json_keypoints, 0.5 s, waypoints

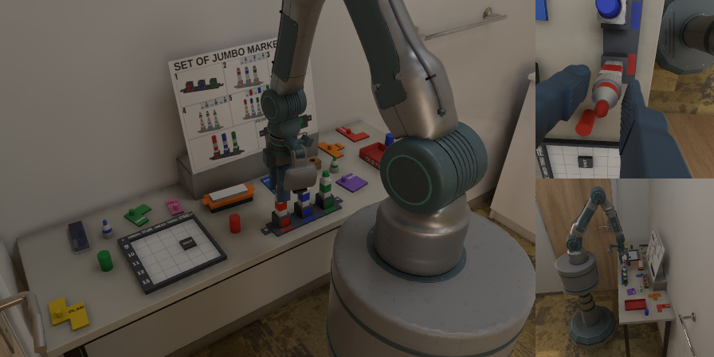R 401 -35 107, 0 1 -100, -91 42 0, 36. Base. Camera -233 610 784, 60 -56 -57, -70 -72 -2
{"arm": {"points": [400.2, -36.2, 227.0, 426.1, -47.0, 107.0, 375.4, -23.6, 107.0]}, "base": [0.0, 0.0, 0.000]}

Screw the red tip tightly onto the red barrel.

{"arm": {"points": [403.5, -54.4, 226.7, 424.7, -36.0, 106.7, 380.4, -70.1, 106.7]}, "base": [0.0, -0.1, 0.000]}
